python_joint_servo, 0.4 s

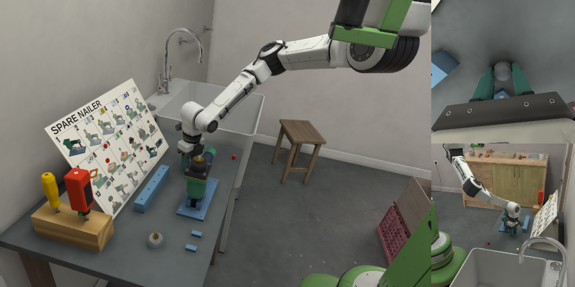R joints 52 74 -128 98 65 -56 -98, 789 -82 17, 0 0 -100, -39 -92 0, 35. Torso joints 560. Base. Camera 515 729 657, 19 -83 -52, -95 -29 11
arm.servo_j([0.913, 1.292, -2.240, 1.710, 1.130, -0.981, -1.706])
arm.gripper.move(0.035)
torso.move(0.560)
base.move(0.000, 0.000, 0.000)

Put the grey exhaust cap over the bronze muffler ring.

arm.servo_j([0.915, 1.297, -2.237, 1.716, 1.133, -0.985, -1.706])
arm.gripper.move(0.024)
